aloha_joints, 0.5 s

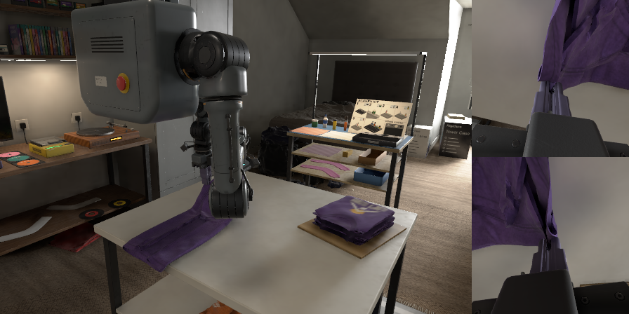R joints -5 8 -33 116 1 -102 -57, 350 -75 109, 11 0 -99, 99 1 11, 4. L joints 76 23 -110 112 -70 -28 88, 348 84 109, 11 0 -99, -99 -1 -11, 5. Torso joints 536. Base. Camera -566 -750 577, 76 58 -29, 61 -80 1
[1.319, 0.407, -1.921, 1.962, -1.228, -0.491, 1.540, 0.06, -0.087, 0.140, -0.583, 2.023, 0.016, -1.784, -0.997, 0.04, 0.536, 0.000, 0.000, 0.000]

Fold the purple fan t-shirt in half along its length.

[1.567, 0.188, -2.141, 2.282, -1.285, -0.641, 2.101, 0.08, -0.049, 0.423, -0.845, 2.312, -0.030, -1.764, -0.627, 0.01, 0.534, 0.000, 0.000, 0.000]
